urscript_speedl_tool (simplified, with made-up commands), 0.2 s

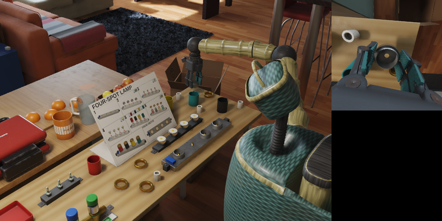R 153 1041 1931, 0 100 0, 81 -1 59, 53. Base. Camera 1120, 0 54 84, 100 1 0

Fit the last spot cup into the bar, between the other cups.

speedl(in_tool([-0.129, -0.118, -0.123, 0.02, 0.03, -0.15]), a=5)
rq_move(155)
set_base([0.000, 0.000, 0.00])
